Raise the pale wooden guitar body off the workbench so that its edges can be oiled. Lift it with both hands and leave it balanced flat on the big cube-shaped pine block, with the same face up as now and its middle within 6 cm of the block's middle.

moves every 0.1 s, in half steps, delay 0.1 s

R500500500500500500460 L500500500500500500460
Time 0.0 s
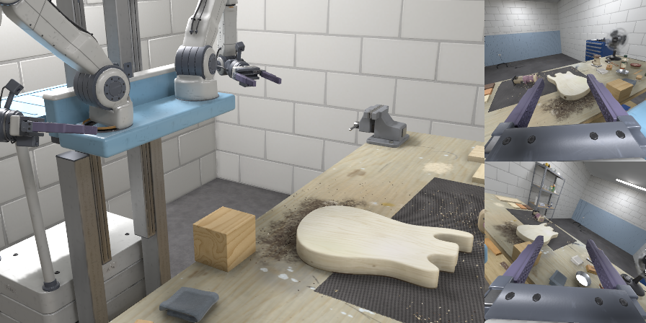C519 R424575518600507499501470405080e379502540 L520581661551507414414497449080e486503709

R513506500502500501460 L504508501502502504460
R531514499505500506460 L512522504503506510460
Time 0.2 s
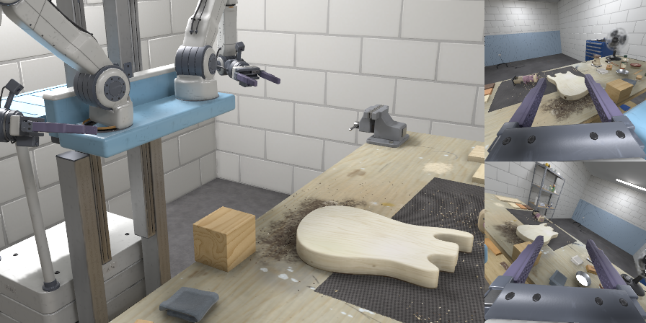C519 R424575518600507499501470405065e379502540 L520581661551507414414497449056e486503709

R561526496509500512460 L524544508507512518460
R585536494512502517460 L536564512509518524500
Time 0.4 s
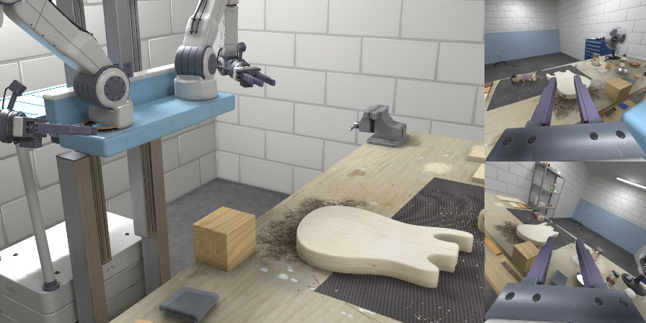C519 R427576518600508499501471404025e380502539 L521582662549509413413495451017e486504709

R609548493514502521500 L550580513515522529500
R623556494517502523500 L563590513517524533500
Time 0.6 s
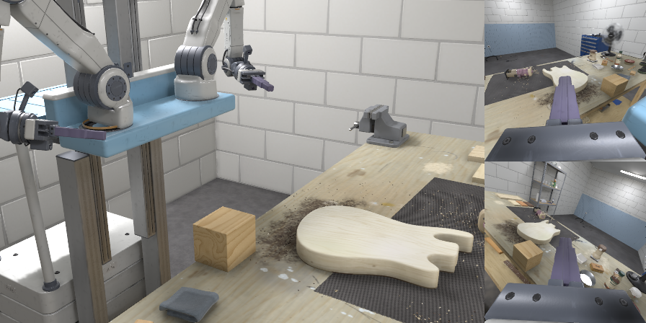C519 R433579518599513499502474403000e383501538 L524587663544514411411490455000e490505709

R632562495519502527500 L574594509519524535500
R635566495521502529500 L583596503522522534500
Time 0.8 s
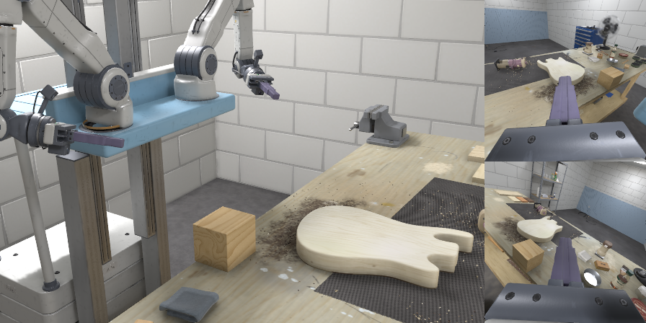C519 R443583517598519499503479402000e389500535 L529594664536522409410485460000e496508709

R636568496521502529500 L591596496524520534500
R635570495521502529500 L597594489527516531500
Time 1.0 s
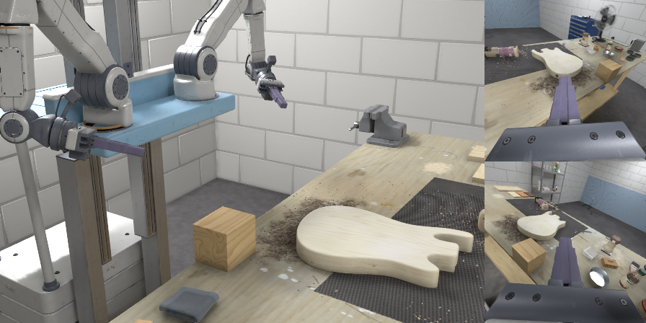C519 R454588516597526500504484401000e396500532 L535602664528530409409478465000e504511708

R634572496521504529500 L601592479527514528500
R632572498520504530500 L606588470526512525500
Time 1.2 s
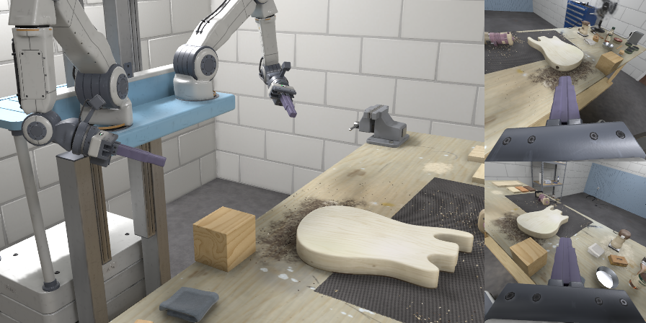C519 R464593516594533502505490401000e404500529 L542609663520538410409473468000e512514705

R632574498520504530500 L612584459526510522500
R630574498521502529500 L613580448527508521500
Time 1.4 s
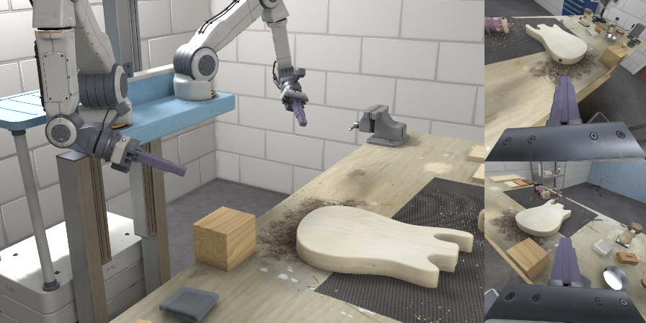C519 R474599516591540503505496400000e413501527 L551616661514545412410469469000e519518701

R627574499519502527500 L613576438525506519500
R621572500519502527500 L611570427523504515500
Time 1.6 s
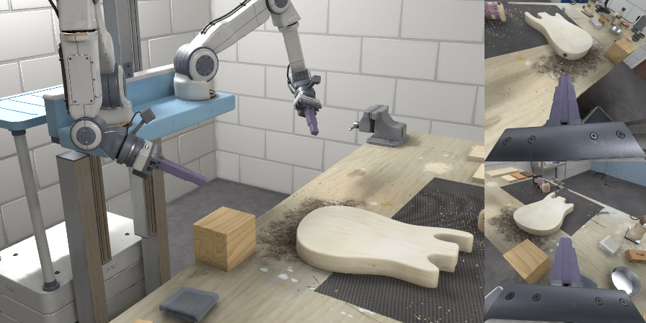C519 R484605516588547505504502400000e423502526 L559622657509552415411466469000e526522696

R618572500518504526500 L608564419523504513500
R613570501518504526500 L602558409521502509500
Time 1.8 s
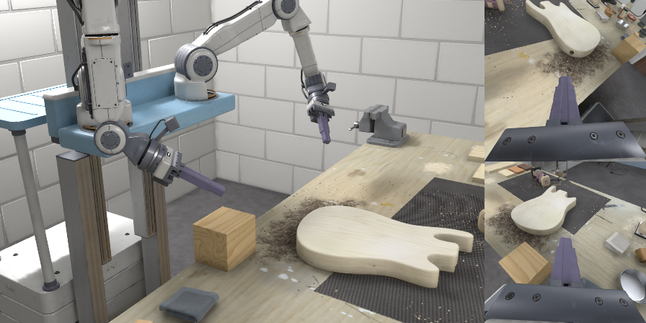C519 R493610516584553507504508400000e432504526 L568627651506557418412464468000e532525690

R610570501518504526500 L598554401520500507500
R606568503519502525500 L593548392518498506500
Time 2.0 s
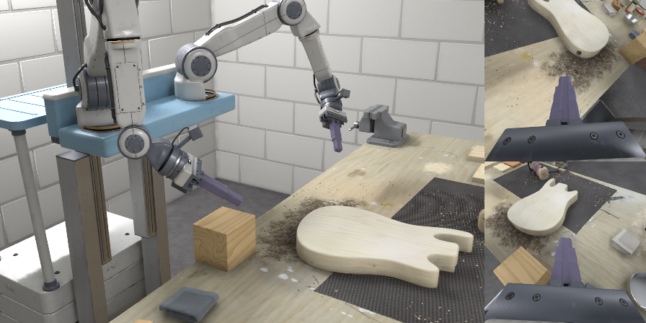C519 R502616516581558509502513401000e441507526 L576632644503562422413463467000e537529683

R600568504517502523500 L586544384516498505500
R598568504517502523500 L580540380515498504500
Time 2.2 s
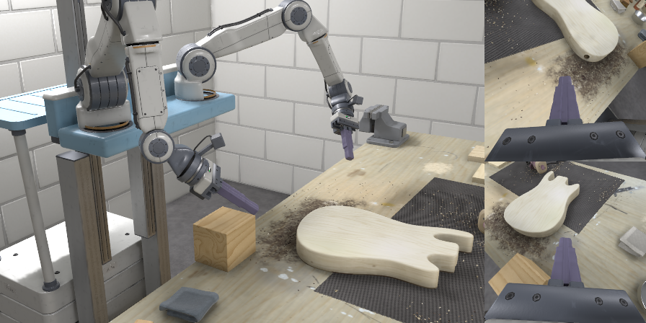C519 R510621516577563512501518402000e448510526 L583636636502566425414463465000e541533676

R593566503516502522500 L572536373513496503500
R590566504516502522500 L565532369510496500500
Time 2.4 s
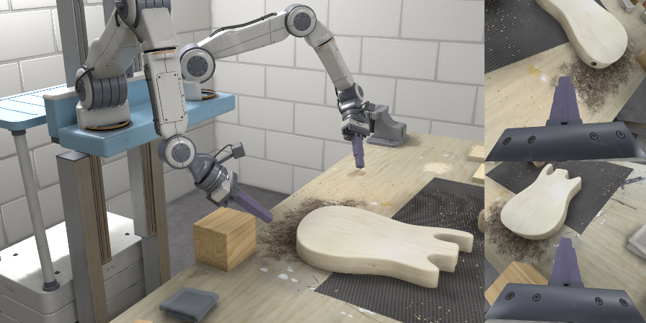C519 R518627516573567515499523403000e454514527 L589639627501569428414463464000e543536669

R588564504516502522500 L557528363508496499500
R585564504516502522500 L550524359506496499500
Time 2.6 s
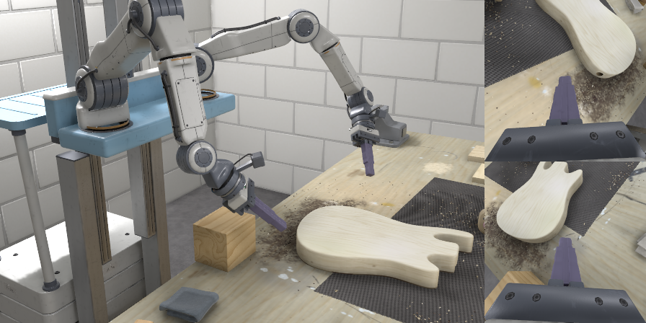C519 R525632516569571518498527404000e460518527 L594641617502571430415464462000e545539661

R579560505514502521500 L540520362506494499500
R572558505513504520500 L532516366
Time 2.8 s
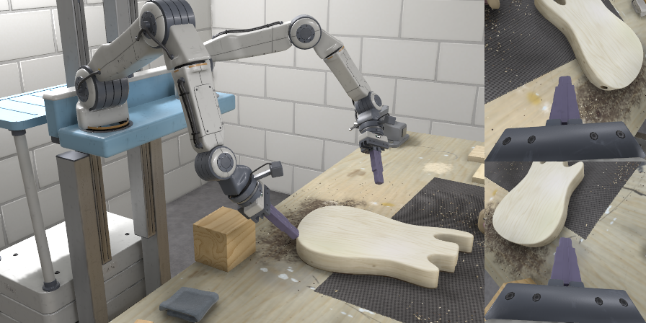C519 R531637517564574521496531405000e465523528 L598643606502572431415465460000e547543654

R562550505511504516500 L523512381503494500500
R552542504509502514500 L515508401501496498500
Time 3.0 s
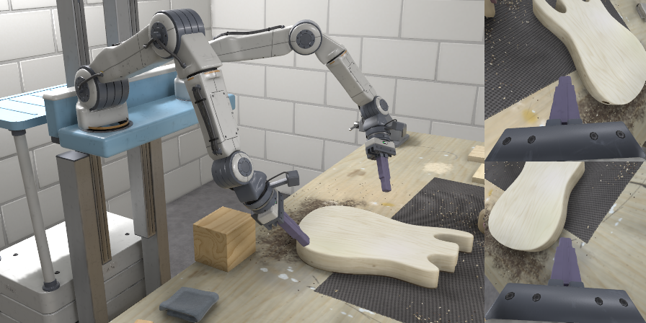C519 R537641517560576523493534406000e470528528 L600645595503573432416465459000e547546647

R536528502 L508506430
L503502460
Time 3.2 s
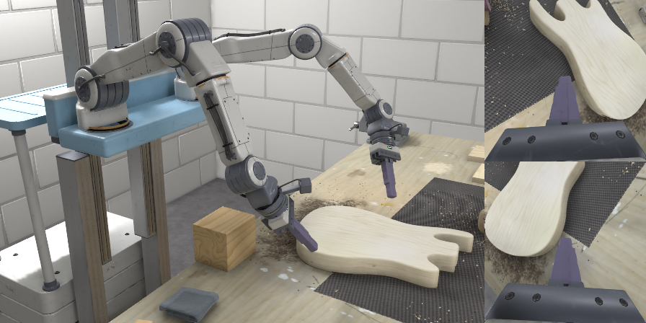C519 R541644518558578525492536407000e473533529 L601645588504573432416465458000e547548642

L502502481
hold
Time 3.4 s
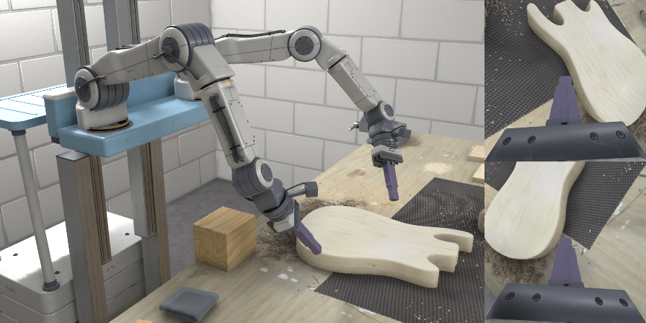C519 R542646517557579525491536407000e474535529 L602646585505573432416466457000e546549640

hold
hold
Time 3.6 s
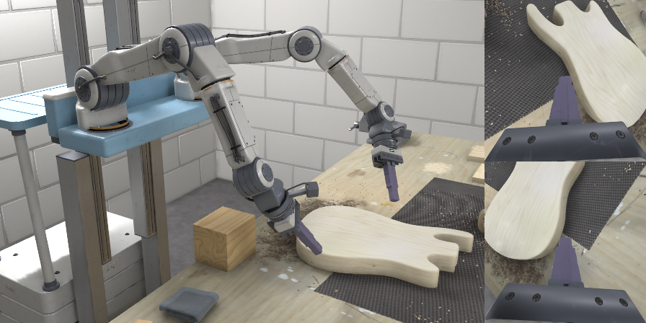C519 R543646517557579525491536407000e475536529 L602646584505573432416466457000e546549639

R502502501 L500502500
R507514500 L502514494
R514530501 L506528489
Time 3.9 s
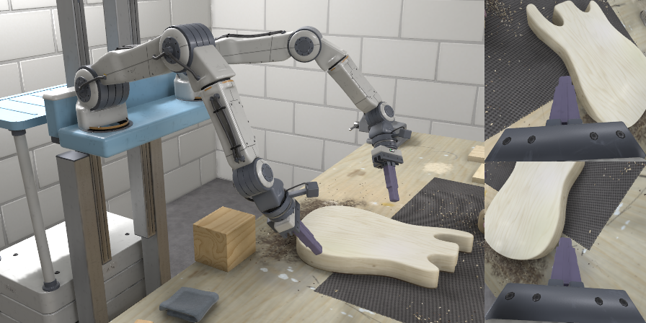C519 R543646517557579525491536407000e475536529 L602646584505573432416466457000e546550639

R522544504 L506542482
R528552506 L505550476
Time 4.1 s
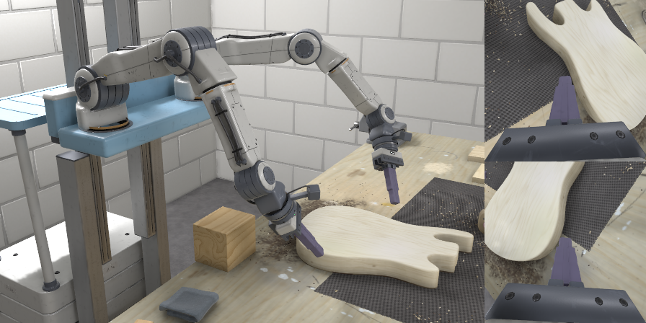C519 R544648518557579525491536407000e475537529 L602648583505573432416466457000e546551639

R533554510 L502554471
R537552514 L497552468500498500500
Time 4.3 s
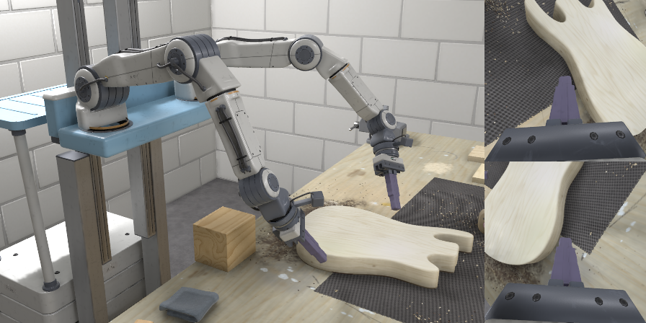C519 R546652518557579525491536407000e477541529 L603652581505573432416466457000e547555638

R537542518 L493542467
R534530521 L487530467
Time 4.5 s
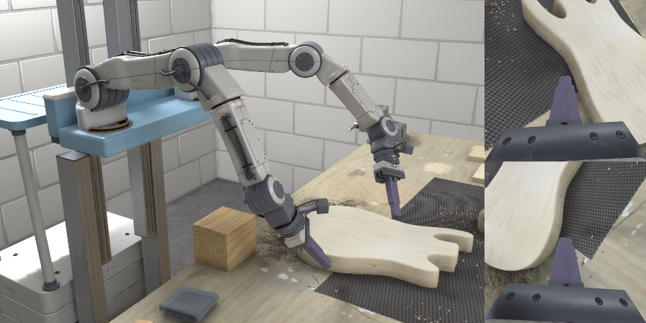C519 R549656519556579525491536407000e479546529 L603656579505573432416466457000e547560636

R527518521 L485518471
R523508520 L483510477
